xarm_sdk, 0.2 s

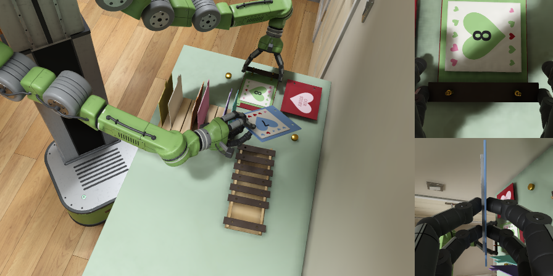R 545 397 259, 0 97 -26, 27 -25 -93, 0, tips 19 -6 145, 18 8 145, -18 8 146, -18 -7 146. L 265 686 49, 34 -37 -86, -73 -69 1, 126, tips 18 73 147, 18 -72 147, -18 -74 146, -18 74 146. Base. Camera 1005 -65 1219, -43 30 -85, 50 87 6
right.set_servo_cartesian([544.9, 396.5, 259.5, -105.3, -15.3, 4.1])
right.set_gripper_position(0)
right.move_thumb(18.6, -6.5, 145.3)
right.move_index(18.4, 8.0, 145.4)
right.move_middle(-18.4, 7.5, 145.8)
right.move_ring(-18.4, -6.8, 145.8)
left.set_servo_cartesian([264.6, 685.5, 49.0, 179.6, -30.2, -46.4])
left.set_gripper_position(850)
left.move_thumb(18.4, 73.1, 146.6)
left.move_index(18.4, -72.2, 146.5)
left.move_middle(-18.4, -73.7, 146.2)
left.move_ring(-18.4, 74.0, 146.2)
base.move(0.0, 0.0, 0.0)

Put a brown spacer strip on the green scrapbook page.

right.set_servo_cartesian([545.1, 396.3, 259.7, -105.3, -15.3, 4.1])
right.move_thumb(18.2, 14.6, 132.4)
right.move_index(17.4, -25.0, 123.5)
right.move_middle(-19.4, -25.5, 123.8)
right.move_ring(-19.4, 26.2, 122.9)
left.set_servo_cartesian([264.2, 685.8, 30.1, 179.6, -30.0, -46.4])
left.move_thumb(18.4, 79.1, 144.1)
left.move_index(18.4, -79.2, 144.0)
left.move_middle(-18.4, -60.2, 150.3)
left.move_ring(-18.4, 60.4, 150.2)
